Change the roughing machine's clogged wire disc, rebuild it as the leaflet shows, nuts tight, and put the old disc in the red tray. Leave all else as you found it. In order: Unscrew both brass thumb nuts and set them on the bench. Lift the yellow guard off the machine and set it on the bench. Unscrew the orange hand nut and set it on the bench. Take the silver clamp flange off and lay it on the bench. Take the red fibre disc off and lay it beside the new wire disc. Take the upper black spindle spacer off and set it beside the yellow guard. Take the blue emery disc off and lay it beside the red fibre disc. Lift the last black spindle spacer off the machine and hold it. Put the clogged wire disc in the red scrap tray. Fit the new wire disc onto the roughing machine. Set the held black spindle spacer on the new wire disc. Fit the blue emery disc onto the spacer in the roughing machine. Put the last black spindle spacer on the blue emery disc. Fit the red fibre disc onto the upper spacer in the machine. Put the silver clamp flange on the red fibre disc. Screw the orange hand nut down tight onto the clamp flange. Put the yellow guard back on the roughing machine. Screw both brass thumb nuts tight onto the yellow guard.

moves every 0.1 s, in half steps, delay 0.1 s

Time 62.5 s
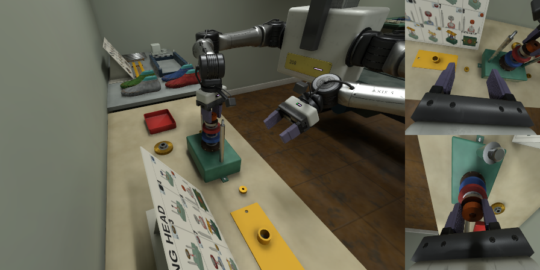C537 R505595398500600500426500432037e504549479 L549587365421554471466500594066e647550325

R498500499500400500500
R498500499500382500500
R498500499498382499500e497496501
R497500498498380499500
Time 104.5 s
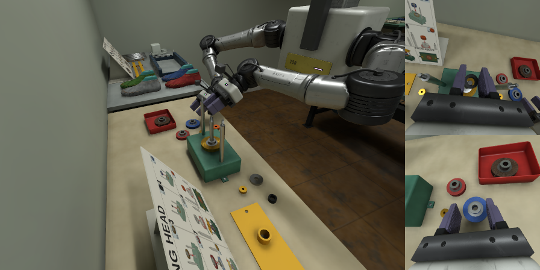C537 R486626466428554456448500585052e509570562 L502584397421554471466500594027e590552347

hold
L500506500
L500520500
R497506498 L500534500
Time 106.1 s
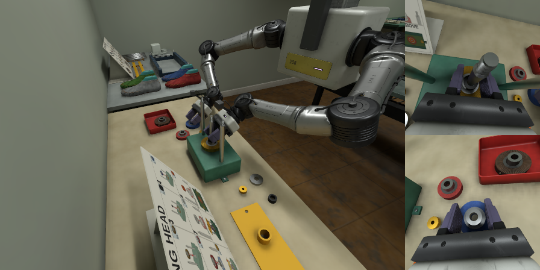C537 R479637462428554456448500585042e507575556 L501614397421554471466500594039e590571350

R502500501500500500462
hold
R500500500
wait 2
R505476496 L522490506
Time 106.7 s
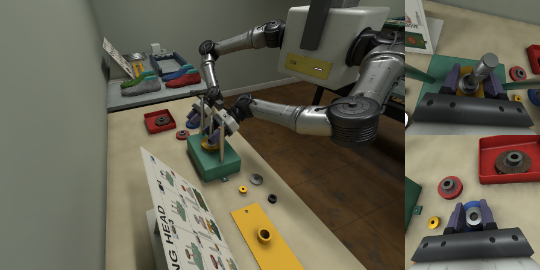C537 R479637462428554456448500585031e507575556 L501614397421554471466500594048e590571350

R512448491500498500500 L545482511
R532424478500496500500 L559484503500498500500
R551412463500496500500e483468485 L563490489500496500500
R561404450500494500500 L567498471500494500500
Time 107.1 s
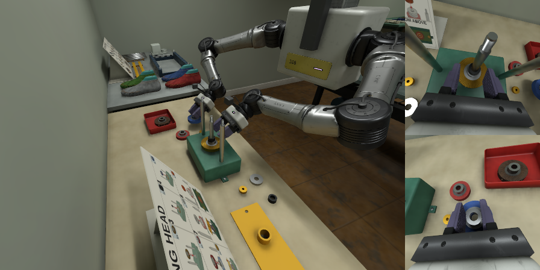C537 R486623458429554455446500584031e506570555 L513611398421554470465500594048e596570346

R562404444499492502500 L570504454500492500500
R561408439499492502500 L570512442500492500500
R559410433500494500500 L569516437500492500500e576498455
R556410427500494500500 L566522430500492500500e579494459
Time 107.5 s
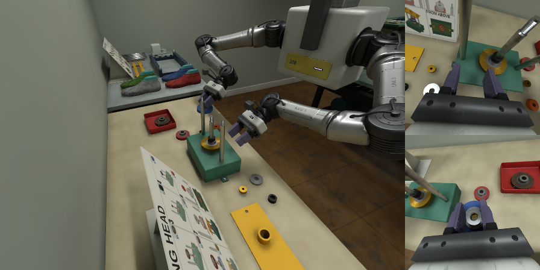C537 R498605447431554451442500581031e502566547 L527613388423554466460500592048e606570339

R552414422500494500500 L562524425500492500500
R547420416500492500500 L560526424500492500500
R539426409500492500500e486460396 L559530426500494500500
R525436398500494500500e493460393 L558532428500494500500
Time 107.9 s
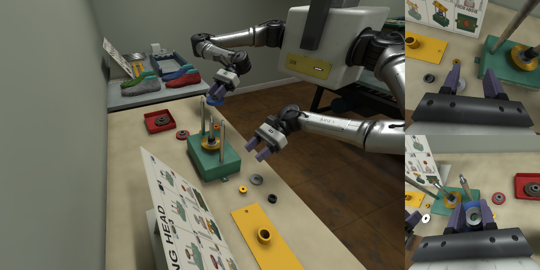C537 R510585427435554447437499578031e496557520 L542619370425554462454500589048e629569330

R508450390498494499500e501466398 L554534427500492500500
R485472386498492499500 L550534430500492500500
R467492393499492502500 L546532437500494500500
R458510418499494502500 L537530450500494500500
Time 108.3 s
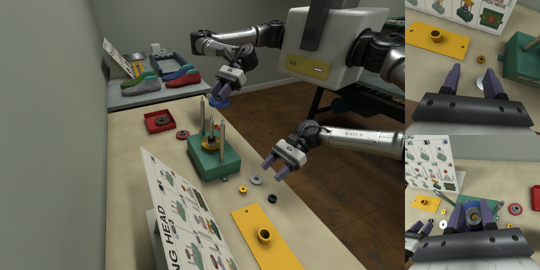C537 R509578406437555445434500575031e496553504 L552625356427554458450500587048e642570327

R462520447 L527524463
R475516475500498500500 L514514481
hold
L500500500
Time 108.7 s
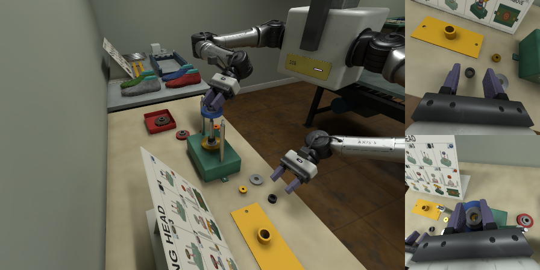C537 R503581395438554443432500573031e498554496 L557630349428554456448500586048e651570327

hold
hold
hold
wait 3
R500516500 L493510496
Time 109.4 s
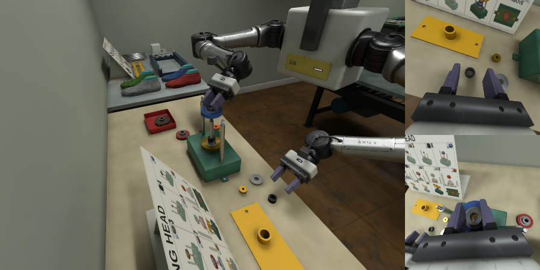C537 R502581396438554443432500573031e498554497 L557630349428554456448500586048e651570327

R500534500 L485522493
R500552500 L484528492e479508504
R500564500 L485526491
R500580500 L486526489
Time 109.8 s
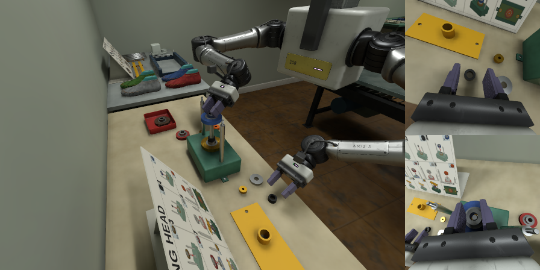C537 R502591396438554443432500573031e499560497 L554635348428553456448500586048e647571327

R500586500 L486528492
R501572503 L486524492
R499550502500500500521 L486520492500498500460
R500524500 L491512495500500500460
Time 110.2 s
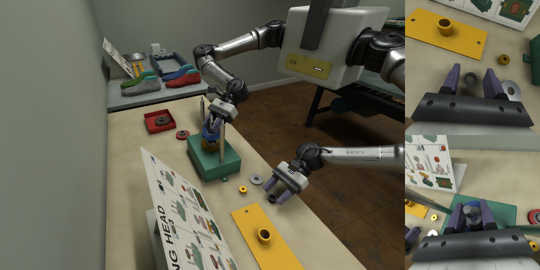C537 R502607396438554443432500573031e500569497 L551640346428554456448500585048e644574328

R500506500 L498504499500500500460
hold
L500500500500500500461
hold
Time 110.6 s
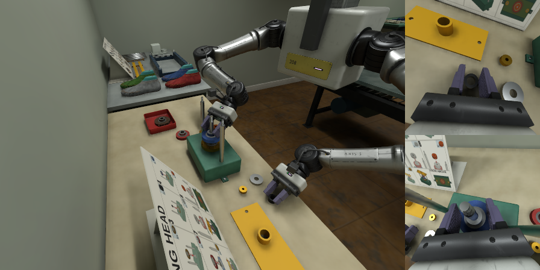C537 R502608396438554443432500573052e500570497 L551641346428554456448500585028e644574329

hold
R500500500
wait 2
R517490518500502500500 L499470506
R535482538500504500500 L493438515500502500500
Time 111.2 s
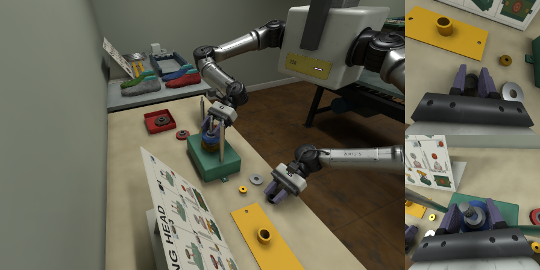C537 R503608396438554443432500574052e500570497 L551640346428554456448500585027e644573328

R538486556500508500500 L485414533501506498500
R532496571500512500500 L473402552500508500500e474458493
R518508581500518500500 L463398561500506500500
R505518588500520500500 L456402569500506500500
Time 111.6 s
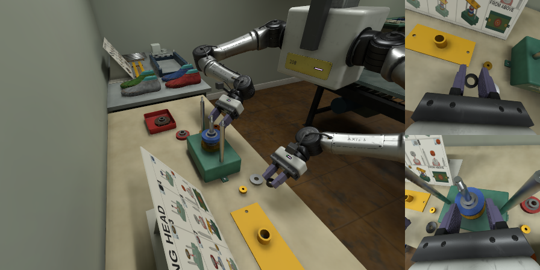C537 R510605409434554447438500578052e499571505 L547621354426554459452500587027e639565327

R487530590500520500500 L449406572500508500500
R467538588500522500500 L444410573500508500500
R447542575500522500500 L436418574500508500500
R429542560502522501500 L431424575500508500500e406460527
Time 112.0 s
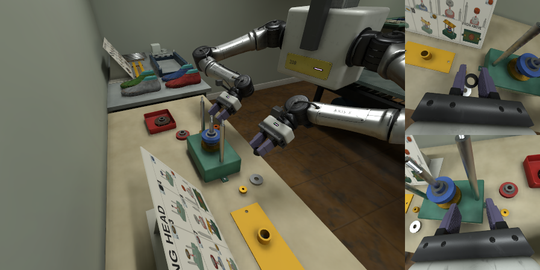C537 R507611426428554457449500586052e499574515 L537603368425554463456500590027e628559328

R419544549502522501500 L421434576500508500500e401460536
R415540540500520500500 L414442576500508500500
R417536532500520500500 L409456576500508500500
R423530523500518500500 L408470570500508500500
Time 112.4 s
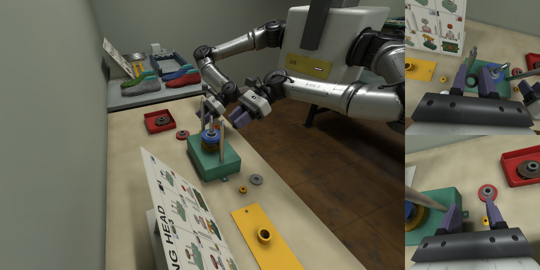C537 R490620437422554469463500593052e500576526 L520588384423554467461500592027e606551336

R434524516500514500500 L420486554499506502500
R448518508500512500500 L440496536501504503500
R473510502 L468502518
R494504499 L491502504500502500500
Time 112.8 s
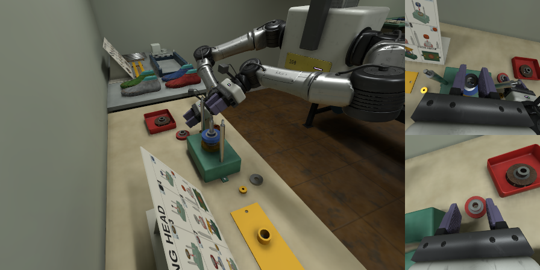C537 R475626441418554479475500597052e500577528 L502584397421554471465500594027e589550348

hold
R500500500
R497500501 L501502498
R492510498 L503514499
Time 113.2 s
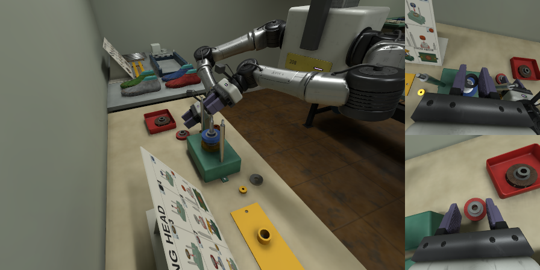C537 R474626441418554479475500597052e500577528 L502584397421554471466500594027e590550347

R489520495 L504528500
R486526496 L503538499
R483526497 L500546500
R482526496 L499558502
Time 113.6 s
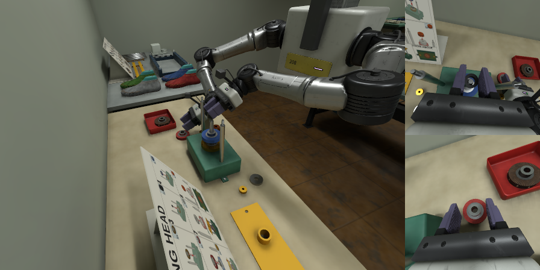C537 R472631441418554479475500597052e501579527 L502591397421554471466500594027e590555348

R484526495e500504488 L500568500
R486526496 L500558500
R486522496500500500460 L500540500500500500521
R492514498500500500460 L500520500
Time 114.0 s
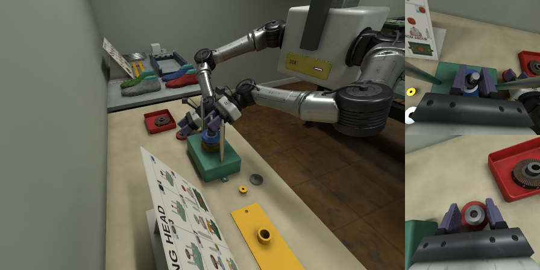C537 R468636440418554479475500597052e501581524 L502603397421554471466500594027e589562349

R498504499500500500460
hold
hold
hold
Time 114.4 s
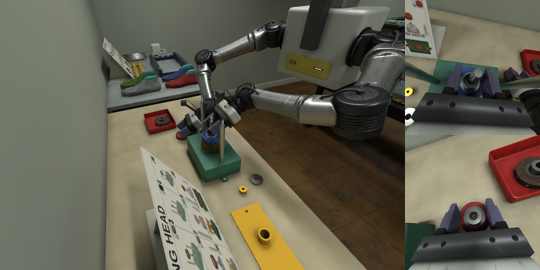C537 R468637439418554479475500597052e501581524 L502605397421554471466500594048e590563349

hold
hold
hold
R500500500500500500460
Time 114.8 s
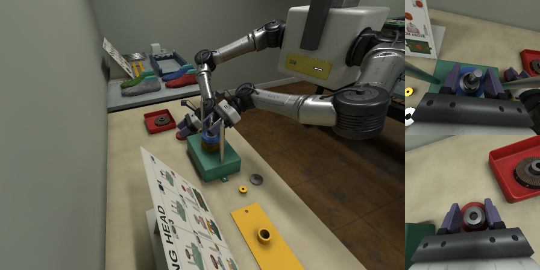C537 R468637439418554479475500597038e501581524 L502605397421554471466500594048e590563349

R500500500500500500466
hold
hold
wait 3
R509470501500498500500 L517492506
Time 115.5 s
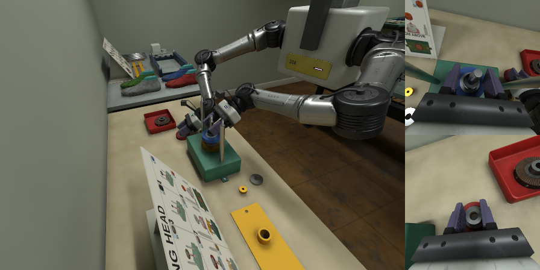C537 R468637439418554479475500597031e501581524 L502605397421554471466500594048e590563349

R522438502500494500500 L538486511500500500518
R553418502500488500500 L548492506500498500500
R583414502500484500500 L553502495500496500500
R601414496500482500500 L558516482500494500500
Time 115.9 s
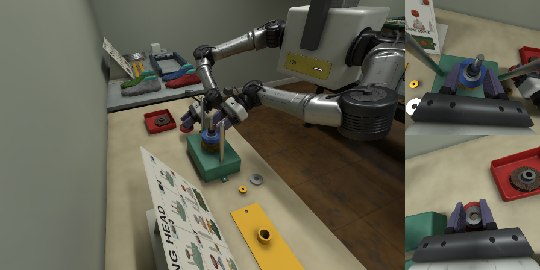C537 R476624440420554474469500595031e500576528 L510603398421554471465500594048e592562347

R606414487500480500500 L562526472500492500500e537508474
R603412474500480500500 L563536461500490500500e545516472
R595410460500480500500 L563542454500490500500e554522470
R580408441500480500500e488456427 L563548450500492500500
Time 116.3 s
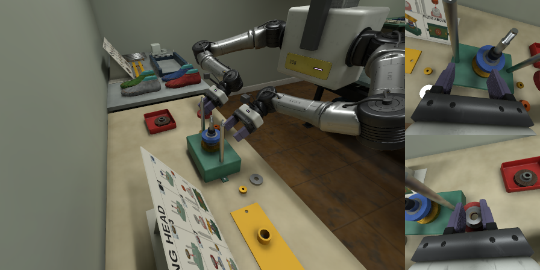C537 R498605436425554462455500589031e498570528 L524609392423554466459500591066e600565341

R563408424500480500500 L562550449500492500500
R538412404500480500500 L560550448500490500500
R511422390500480500500 L559550449500490500500
R485440383500480500500 L555546452499492497500
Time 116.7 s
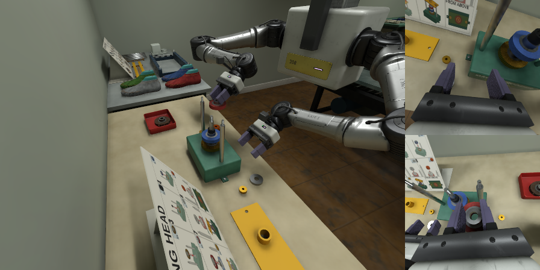C537 R510586418431554452442499582031e496560511 L537620380425554461453500588066e614570335

R467460389498482499500 L550542456501492498500
R464490417498486499500 L541536464500492500500
R473512448499490502500 L530528474
R485516479499494502500 L517514487500498500500
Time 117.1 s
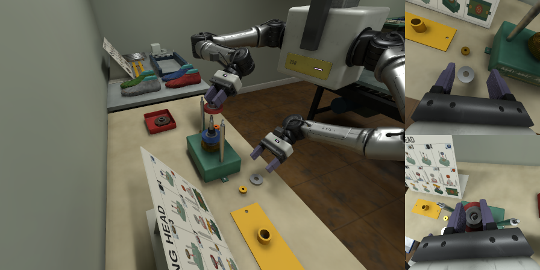C537 R504580397437554444433500575031e498554498 L547628371428554457448500586066e626574331

hold
hold
L497500501
hold
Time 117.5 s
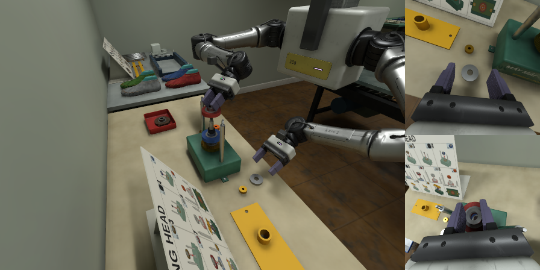C537 R502581396438554443432500573031e498556497 L549630370428554456448500585066e629574331

hold
R500516500 L491516495
R500534500 L483530490
R502554501 L480536488
R502564501 L480536488
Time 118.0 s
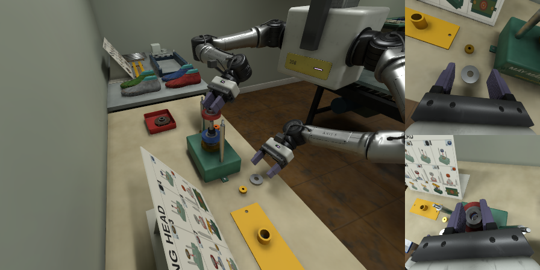C537 R502586396438554443432500573031e498560497 L546634369428554456448500585066e627576332

R501560498 L481534489e483510508
R500546500500500500522 L483530490500500500460
R500526500 L488516493500500500460
L497506498500500500460
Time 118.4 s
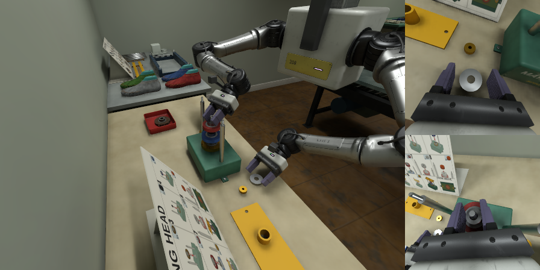C537 R503597396438554443432500573031e499565497 L543640367428554456448500585066e625578333

L500500500500500500460
L500500500500500500460
L500500500500500500460
L500500500500500500490
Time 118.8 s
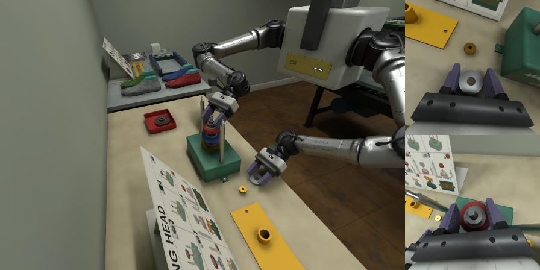C537 R503598396438554443432500573053e499566497 L542641366428554456448500585047e625579333

L500500500500500500490
L500500500500500500490
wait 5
R519490519502500497500 L499462502500502500500
R538484537506500494504 L499424506500504500500
R547494557514498485500 L492394516500506500500
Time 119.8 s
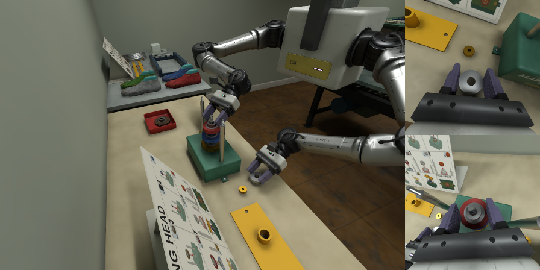C537 R507596400439556444432500573053e499565499 L542633367427554457449500586047e626574332

R546514570522498476500 L485380524500508500500e491436488
R539532582529498471500 L475374537500508500500e474430493
R529548590534498467500 L468378544500508500500e461436502
R517562595535498463500 L457386551500508500500e450442509
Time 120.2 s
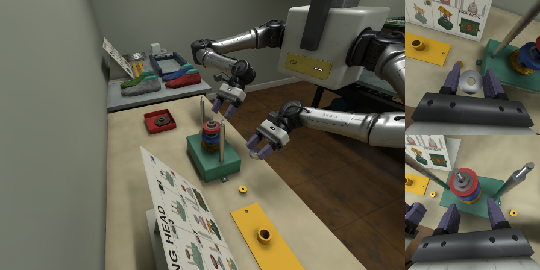C537 R515602417454577456431500572057e497564509 L537607374425554462454500589047e621560330

R507568596535498463500 L445392556500510500500e435440522
R499574593536496464500 L430404561499510502500e422442532
R493574589536496464500 L416422561499508502500
R488570584535498465500 L401448562500508500500
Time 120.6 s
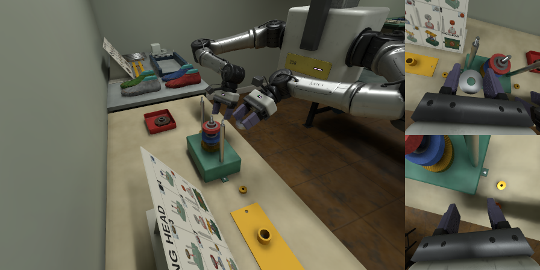C537 R516618437479595478429500570057e497566523 L523586387423554466460500592047e605549336

R484564579533498469500 L395472558500510500500
R484554565527498474500 L408496543
R488540547520498479500 L431512526502504501500
R495522523 L463514510500504500500
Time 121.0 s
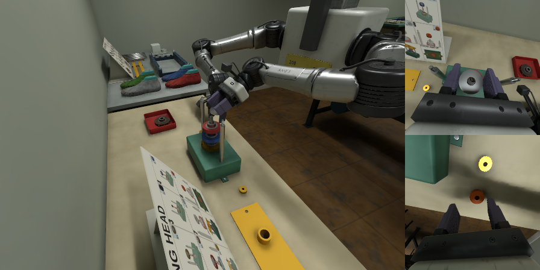C537 R512630451499600498428500569057e498568531 L503584397421554470465500594047e590547347

R499506506504500498500
hold
R501500498
R500500500 L500500500
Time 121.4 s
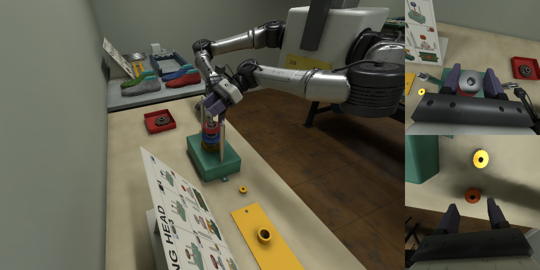C537 R512631452500600500428500569057e498569531 L502585397421554471466500594047e589548348

hold
R500510500 L500506500
R498526499 L500518500
R500540500 L500528500
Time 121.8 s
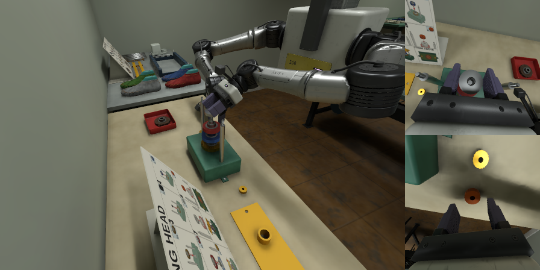C537 R512633452500600500428500569057e499570531 L502586397421554471466500594047e589549348

R500544500 L500534500
R500542500 L500534500
R500540500 L500532500
R498530499500500500460 L500524500500500500519
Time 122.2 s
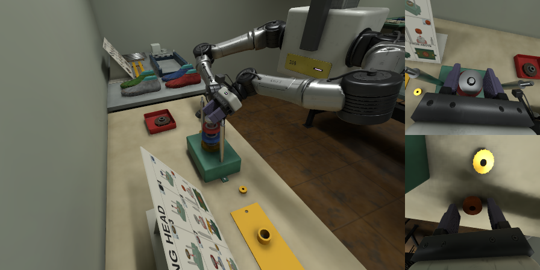C537 R512642452500600500428500569057e500575530 L502594397421554471466500594047e589554348

R500514500500500500460 L500512500
R500504500500500500460
hold
R500500500500500500460 L500500500
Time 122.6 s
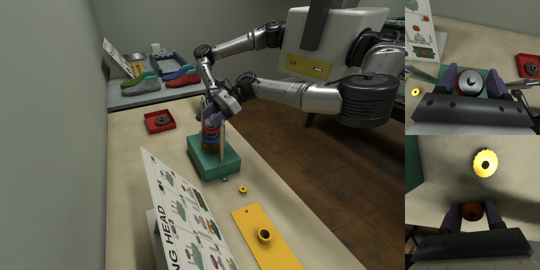C537 R512644452500600500428500569044e500576530 L502595397421554471466500594064e589555348

R500498500500500500460
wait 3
R500500500
hold
hold
R500476500500498500500 L533486508500492500500
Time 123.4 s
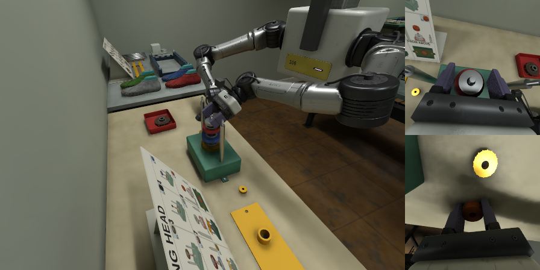C537 R512644452500600500428500569036e500576530 L502595397421554471466500594066e589555348

R501450498500494500500e492468505 L564476513502478497492
R504432498500490500500 L581482498510454483500
R505426496500488500500 L584494474521434469500
R508418491500486500500 L574510456533430461500
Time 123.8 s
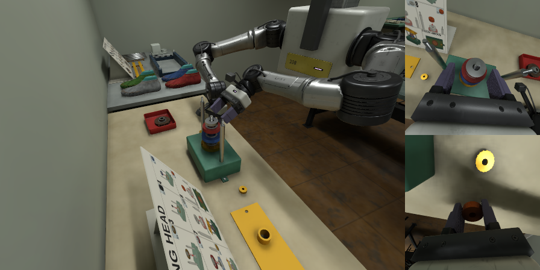C537 R513635452500600500425500566036e499570530 L513592398430559460450499586066e589553348

R511414486500484500500 L558520447541434459500
R514414481501484498500 L546528444547440461500e528506477
R515414476501484498500 L535528446553442467500e537500471
R515418467500484500500 L528526447555440475500e545520469
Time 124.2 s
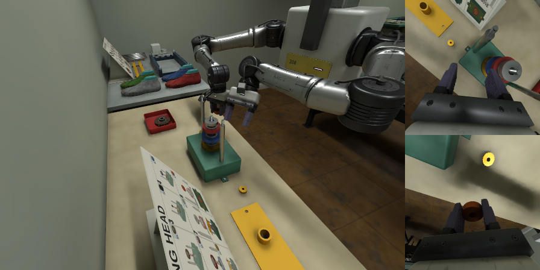C537 R515617449500600500418500557036e497562528 L527596388473587458415499552058e592556345

R514424457500484500500 L525530443555436482500e552538468
R511432448500484500500 L524534433547428491500e559542468
R507438439500484500500 L520538421539418498500e566538468
R501444433500484500500 L517542407522408502500
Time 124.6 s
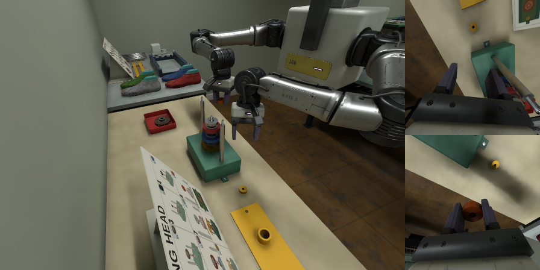C537 R518598439500600500411500545036e495551515 L533603372500600493400500497058e607564337

R494452426500484500500 L514546396508400502500
R485464421500484500500 L512548392499398502500
R478476417500482500500 L512550392498398499500
R471486417500484500500 L509550393500398500500
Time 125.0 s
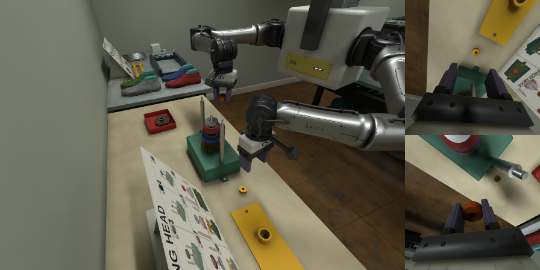C537 R516589422500600501406500534036e497547499 L536613350500600500430500429058e617570334

R467492419499484502500e517490433 L507550392499398502500
R466498425499486502500e520490437 L507550392497398501500
R467502435499488502500 L506548398498402499500
R469506446499488502500 L504540416500418500500
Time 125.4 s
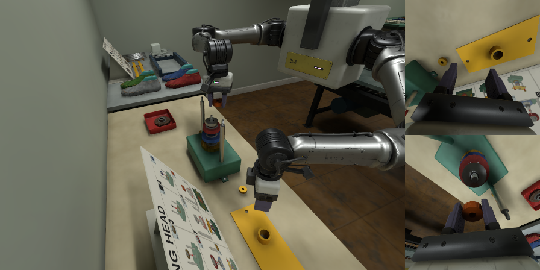C537 R510587407500600501403500524036e500546488 L538623329500600500490500401058e619573334

R476502459497490501500 L502526438499440502500
R485504479 L500516469497468501500
L498504492
L499500502500500500500
